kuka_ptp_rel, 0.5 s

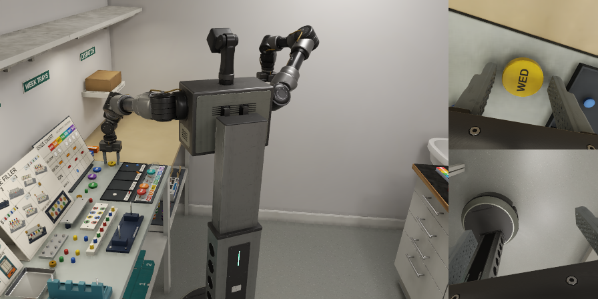R joints -34 136 28 103 -66 32 135, 484 -446 1288, 0 0 -100, 0 -100 0, 110. L joints 79 24 -124 40 -55 21 -86, 633 395 921, 0 0 -100, -39 -92 0, 58. Torso joints 919. Base. Camera -1455 694 1932, 83 -39 -41, -40 -91 5

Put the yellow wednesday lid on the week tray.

R: PTP_REL {A1 0.07, A2 -0.03, A3 0.01, A4 0.09, A5 -0.02, A6 -0.02, A7 0.05}
L: PTP_REL {A1 0.00, A2 0.03, A3 0.02, A4 0.05, A5 -0.01, A6 -0.02, A7 0.01}
L: GRIP(32.1)
